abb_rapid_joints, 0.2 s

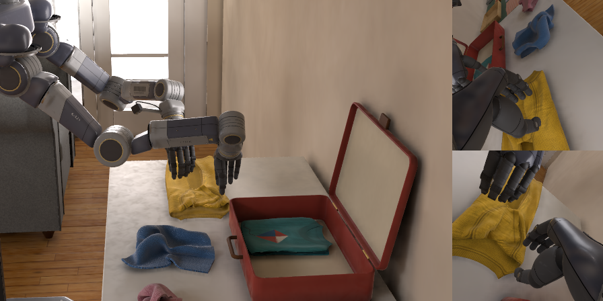R joints 13 58 -6 40 44 -100 -91, 601 -190 87, 0 2 -100, 2 100 2, 42, tips 15 18 125, 21 75 126, 4 75 125, -12 76 122, -27 77 109. L joints 13 51 -65 80 64 -66 -29, 475 -84 88, 2 -4 -100, -18 98 -4, 41, tips 15 -19 124, 21 -74 126, 4 -75 125, -13 -76 122, -28 -78 109. Torso joints 550. Base. Camera 420 -1970 858, 10 93 -35, 99 -10 2
T_ROB_R: MoveAbsJ [12.5,58.0,-6.0,39.6,43.6,-100.2,-91.2], vmax, fine, tool0;
T_ROB_R: g_MoveTo 41.7;
T_ROB_R: Set_thumb [15.0,18.3,124.6];
T_ROB_R: Set_index [20.9,74.6,125.5];
T_ROB_R: Set_middle [4.0,75.3,125.4];
T_ROB_R: Set_ring [-12.5,75.7,121.7];
T_ROB_R: Set_little [-27.3,77.4,109.1];
T_ROB_L: MoveAbsJ [13.1,51.2,-65.4,79.6,63.9,-66.3,-29.0], vmax, fine, tool0;
T_ROB_L: g_MoveTo 41.1;
T_ROB_L: Set_thumb [15.3,-18.7,124.4];
T_ROB_L: Set_index [21.0,-74.5,125.6];
T_ROB_L: Set_middle [4.1,-75.2,125.2];
T_ROB_L: Set_ring [-12.6,-75.9,121.6];
T_ROB_L: Set_little [-27.9,-77.7,109.3];
Set_torso [550.3];
Set_base [0.0,0.0,0.0];

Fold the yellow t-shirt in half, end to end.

T_ROB_R: MoveAbsJ [12.3,58.3,-6.6,37.6,43.5,-99.8,-93.7], vmax, fine, tool0;
T_ROB_R: g_MoveTo 40.3;
T_ROB_R: Set_thumb [15.0,19.3,124.6];
T_ROB_R: Set_index [20.9,74.5,125.5];
T_ROB_R: Set_middle [4.0,74.4,125.4];
T_ROB_R: Set_ring [-12.5,76.4,121.7];
T_ROB_R: Set_little [-27.0,78.0,109.1];
T_ROB_L: MoveAbsJ [2.5,55.3,-63.2,68.2,68.3,-64.7,-35.1], vmax, fine, tool0;
T_ROB_L: g_MoveTo 40.8;
T_ROB_L: Set_thumb [15.2,-18.8,124.4];
T_ROB_L: Set_index [21.0,-75.1,125.6];
T_ROB_L: Set_middle [4.1,-75.1,125.2];
T_ROB_L: Set_ring [-12.6,-75.3,121.6];
T_ROB_L: Set_little [-27.8,-78.4,109.3];
Set_base [0.0,0.2,0.0];
